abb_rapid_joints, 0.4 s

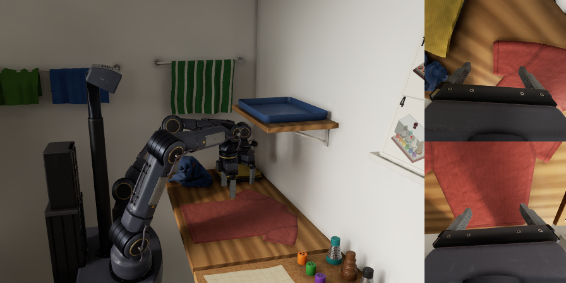R joints -28 26 6 79 -19 87 36, 442 -57 142, 0 0 -100, 0 -100 0, 110. L joints -12 40 -8 58 -14 85 35, 581 205 76, 0 0 -100, 47 -88 0, 110. Torso joints 359. Base. Camera 69 -1417 729, 22 94 -27, 97 -23 -1
T_ROB_R: MoveAbsJ [-27.8,25.6,6.0,78.8,-19.3,87.4,36.4], vmax, fine, tool0;
T_ROB_R: g_MoveTo 110.0;
T_ROB_L: MoveAbsJ [-12.4,40.0,-8.4,57.9,-14.4,84.9,35.4], vmax, fine, tool0;
T_ROB_L: g_MoveTo 110.0;
Set_torso [359.0];
Set_base [0.0,0.0,0.0];

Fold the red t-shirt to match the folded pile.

T_ROB_R: MoveAbsJ [-29.9,23.8,7.2,83.9,-18.9,85.3,38.3], vmax, fine, tool0;
T_ROB_R: g_MoveTo 97.0;
T_ROB_L: MoveAbsJ [-12.3,41.0,-8.4,56.4,-14.3,85.4,35.3], vmax, fine, tool0;
T_ROB_L: g_MoveTo 97.0;
Set_base [0.1,-0.1,0.0];
